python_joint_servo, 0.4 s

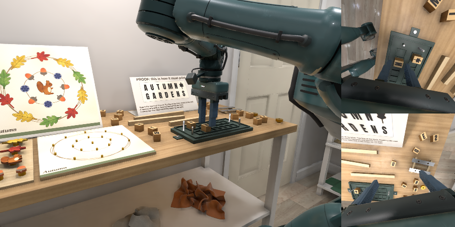R joints 105 57 -86 97 -80 104 -126, 460 -302 153, 0 1 -100, -21 -98 -1, 110. L joints 104 9 -100 100 -78 80 -30, 376 -39 49, 0 -1 -100, 88 -48 1, 36. Torso joints 278. Base. Camera 166 587 234, 46 -85 -25, -88 -48 2
right.servo_j([1.826, 1.000, -1.506, 1.690, -1.394, 1.822, -2.207])
right.gripper.move(0.110)
left.servo_j([1.817, 0.159, -1.747, 1.753, -1.356, 1.389, -0.520])
left.gripper.move(0.036)
torso.move(0.278)
base.move(0.000, 0.000, 0.000)

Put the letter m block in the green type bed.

right.servo_j([1.825, 1.000, -1.506, 1.691, -1.394, 1.821, -2.207])
left.servo_j([1.883, 0.231, -1.763, 1.727, -1.287, 1.403, -0.011])
